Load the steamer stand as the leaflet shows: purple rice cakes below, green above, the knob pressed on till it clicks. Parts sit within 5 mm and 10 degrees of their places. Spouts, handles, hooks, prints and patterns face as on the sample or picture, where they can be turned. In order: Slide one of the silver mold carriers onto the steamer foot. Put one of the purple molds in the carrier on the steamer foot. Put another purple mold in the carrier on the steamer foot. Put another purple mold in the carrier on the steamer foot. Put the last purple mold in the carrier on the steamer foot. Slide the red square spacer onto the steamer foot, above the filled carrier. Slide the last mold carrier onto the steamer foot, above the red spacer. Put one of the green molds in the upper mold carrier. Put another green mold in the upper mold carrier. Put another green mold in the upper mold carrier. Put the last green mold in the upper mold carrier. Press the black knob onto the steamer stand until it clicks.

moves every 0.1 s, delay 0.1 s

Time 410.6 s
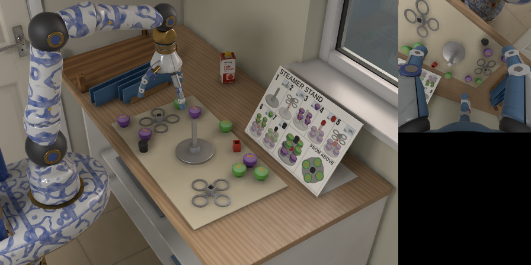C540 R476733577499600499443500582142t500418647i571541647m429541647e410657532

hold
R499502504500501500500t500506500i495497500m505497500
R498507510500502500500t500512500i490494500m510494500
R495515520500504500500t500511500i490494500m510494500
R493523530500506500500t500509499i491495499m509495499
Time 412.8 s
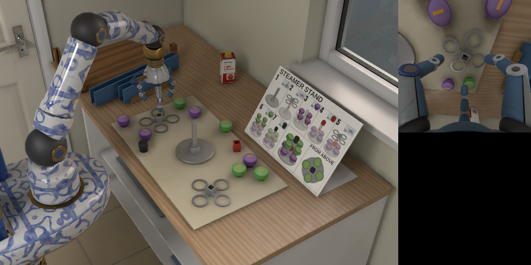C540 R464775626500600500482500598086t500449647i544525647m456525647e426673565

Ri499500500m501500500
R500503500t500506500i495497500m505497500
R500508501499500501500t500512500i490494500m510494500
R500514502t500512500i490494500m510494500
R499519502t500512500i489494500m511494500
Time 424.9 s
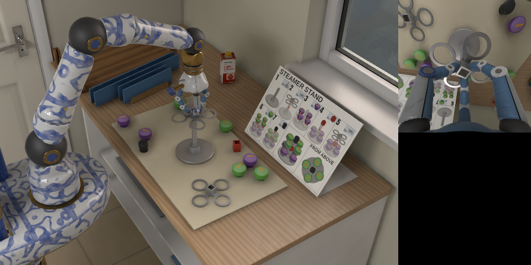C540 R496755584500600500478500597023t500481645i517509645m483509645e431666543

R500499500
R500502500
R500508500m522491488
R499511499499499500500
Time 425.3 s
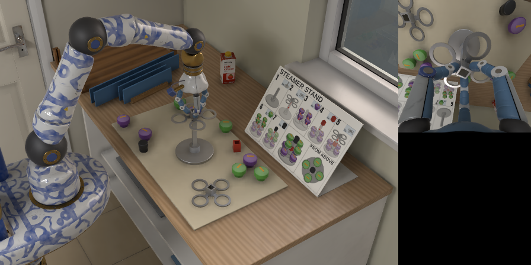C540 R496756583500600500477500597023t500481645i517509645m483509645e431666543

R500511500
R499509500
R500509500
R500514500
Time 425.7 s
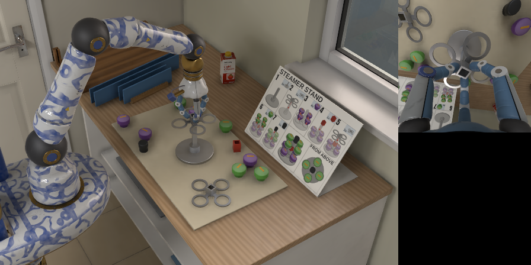C540 R496761583500600499476501597023t500481645i517509645m483509645e432667544

R499522500
R499529500
R500535500
R500535500i477490487
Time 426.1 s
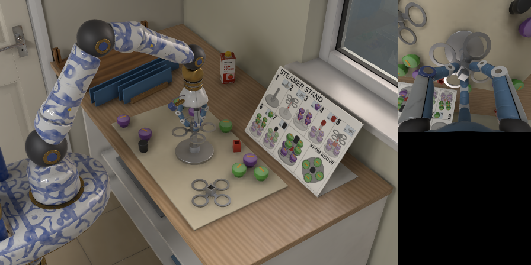C540 R496773583500600499476501597023t500481645i517509645m483509645e436670546

R500531500
R500523500
R500515500
R500507500
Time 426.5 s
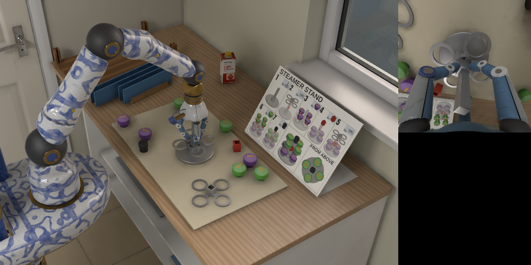C540 R496784583500600499476501597023t500481645i517509645m483509645e440673548

R499502500i477491487m523492487
hold
hold
R500500500t500510495i482493491m517493491
Rt500503499i494497498m506498498
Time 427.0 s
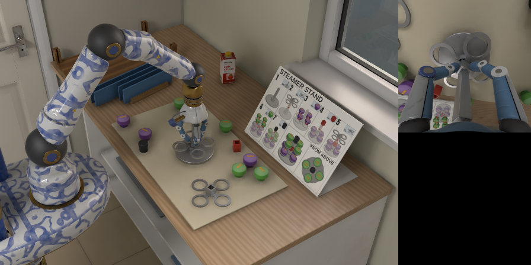C540 R496784583500600499476501597023t500481645i517510645m483509645e440673548

R500500500t500499500i501500500m499500500
Rt500499500i501501500m499501500
R500500500t500499500i501501500m499501500
R500499500t500498500i501501500m499501500
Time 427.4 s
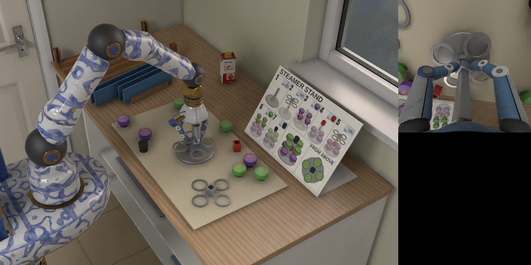C540 R496785583500600499476501597028t500479645i520510646m481510646e441673548

R500492500t500496500i502502500m497502500
R500481500500501500500t500497500
R499466500500503500500t500499500i502501500
R498454501500506500500t500499500i503502500m498502500
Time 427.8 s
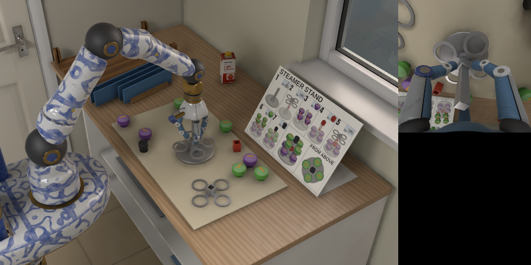C540 R496777583500600499478501598033t500475645i521512646m478512646e437671547

R496448501500511500500t500498501m498502501
R492449503500515500500t500497501m498502501
R480466508500517500500
R467486514500519500500m499501500
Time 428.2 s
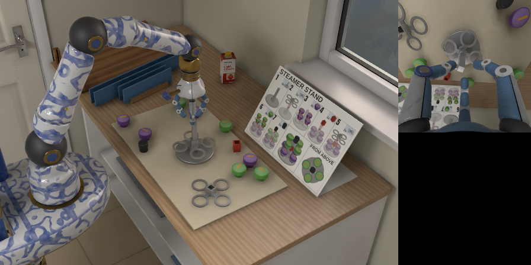C540 R493759584501600499494501600038t500473646i524514646m477513647e431666544

R459508518500519501500
R457521519501519501500
R456528519501519501500t500499500
R456528518500519500500
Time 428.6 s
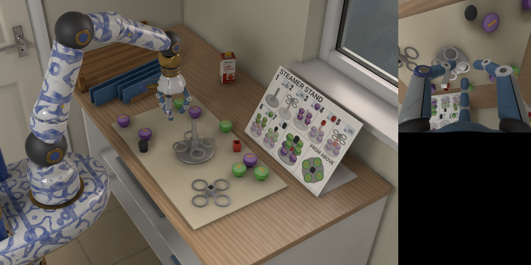C540 R476763592500600500521500598039t500472646i524514646m476514646e422663544

R457529517500518500500
R460529517501516501500
R468526514501512501500
R476523510500509500500
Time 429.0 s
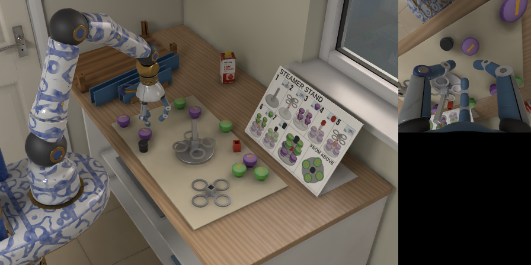C540 R458776599500600500546500589040t500472646i524514646m476514646e418663550

R484517506500505500500
R492511503
R498505501
hold
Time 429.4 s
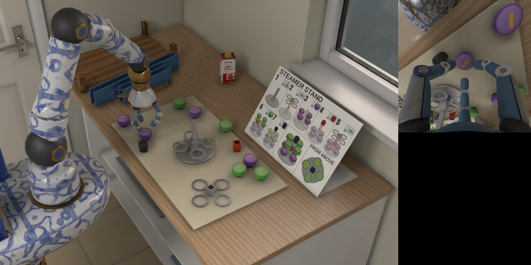C540 R453782601500600499550500587040t500472646i524514646m476514646e418664553

hold
hold
R500503500t500494500i506503500m494503500
R500508500500501501500i506504500
R500512500
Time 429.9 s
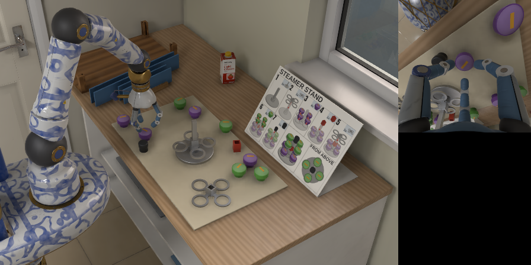C540 R453783601500600500550501586049t500467646i528516646m472516647e419665553

R501513500e503504509
R500513500
R500513500
R500510499
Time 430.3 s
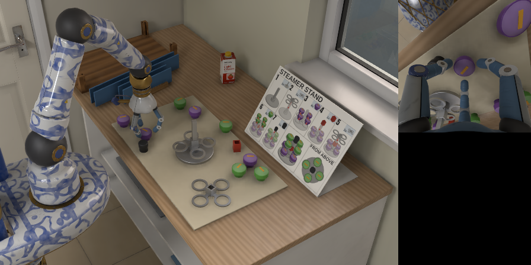C540 R453789601499600499551501586053t500466646i530518646m470517647e420667557

R500505499
R500502500
hold
hold
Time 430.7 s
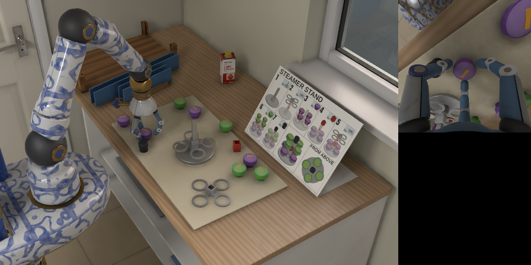C540 R453790601499600500551501586053t500466646i530518646m470517647e421667558

hold
R500500500t500502500i498499500m502499500
R500501500t500504500i496498500m504498500
Rm504498500
Rt500504500i497498500m504498500
Rt500500501i500499500m501499500
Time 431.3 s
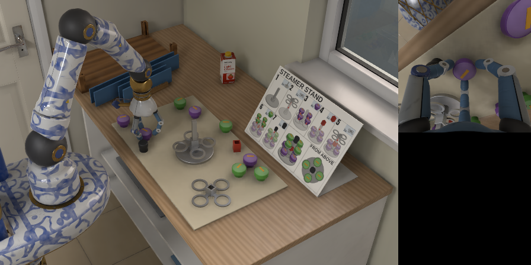C540 R453791601499600500551501586045t500470646i526516646m474515647e421667558

R500498500t500504499i494496498m506496498
R501491499t500509497i488493496m512493495
R503483497500501500500t500513495i484491493m516491493
R512475491500505500500
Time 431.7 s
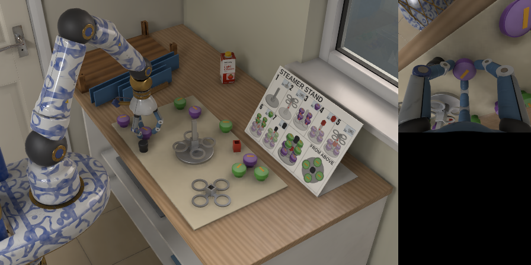C540 R454787601499600500551501586040t500471646i525514646m476514646e420666556

R523471484500510500500
R534476477500520500500i486492494
R541486472500529500500
R544492470500534500500
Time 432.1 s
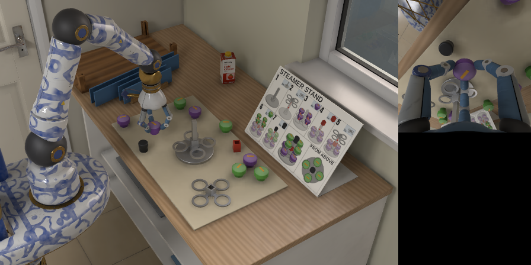C540 R467778592499600500572501569040t500472646i524514645m476514646e420664550

R542494471500533500500
R536496475500528499500
R529500480500520499500
R518503488500511500500
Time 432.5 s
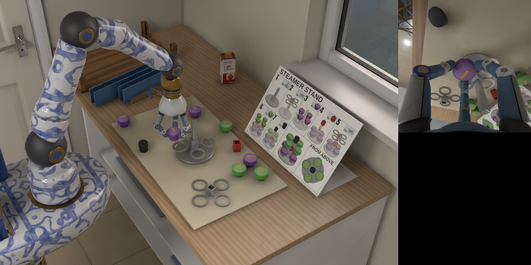C540 R482777582499600501593500536040t500472646i524514645m476514646e425665549

R509505494
R503504498
hold
hold
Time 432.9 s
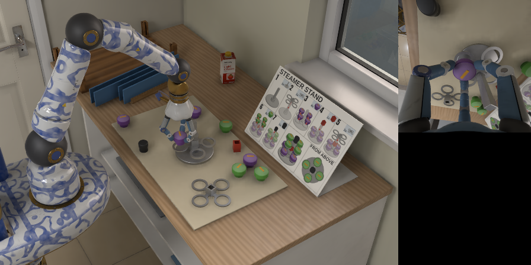C540 R484778580499600501595501532040t500472646i524514645m476514646e427666549

R500500500
R500501500499500499500
R500503500499500500500
R499506500498500501500
R500509500
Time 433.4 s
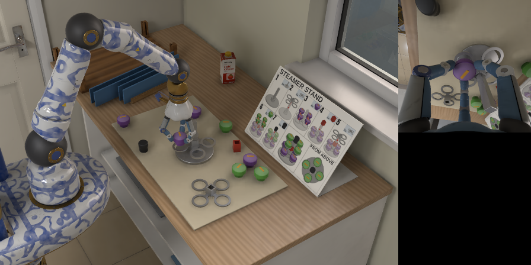C540 R484779580499600499595501532040t500472646i524514645m476514646e428667550

R500512500
R500512500
R500511500
R500508500
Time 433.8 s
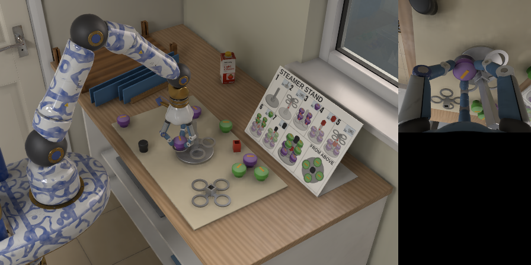C540 R484784580499600498595502532040t500472646i524514645m476514646e429668552

R500505500
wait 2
Ri486491494
hold
Rt500509497i489493496m511494496
R500500500t500503499i496498499m504498499
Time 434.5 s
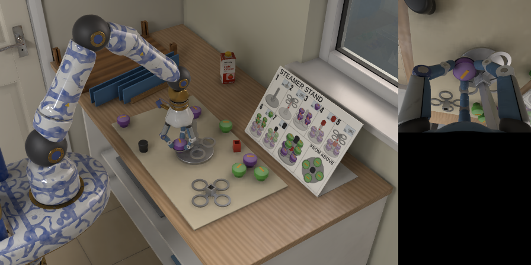C540 R484786580499600498595502532040t500472646i524514645m476514646e431669553

R500501500t500499500i500501500m499500500
Rt500499500i501501500m499501500
Rt500498500i501501500m499501500
Rt500498500i502501500m498501500
